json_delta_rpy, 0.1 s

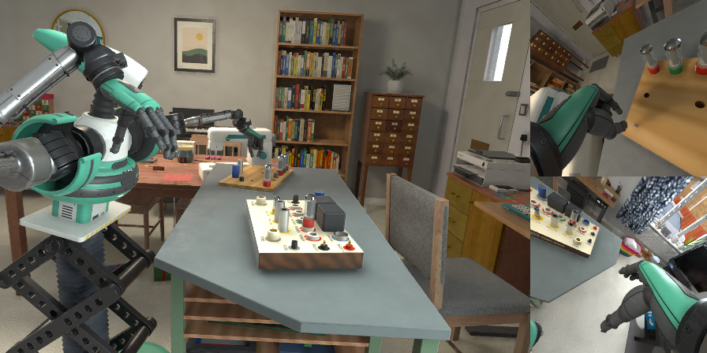R 343 -327 287, 1 0 -100, 100 0 1, 96, tips 15 -12 123, 21 106 124, 4 106 125, -13 107 122, -28 104 102. L 371 823 74, 2 -1 -100, -78 -63 -1, 6, tips 15 -32 125, 15 -62 125, 6 -44 74, -10 -40 66, -21 -39 59. Base. Camera 684 -1038 433, -13 96 -24, 99 15 5

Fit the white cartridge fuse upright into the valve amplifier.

{"left": {"position": {"x": -0.1, "y": 1.7, "z": -4.2}}}
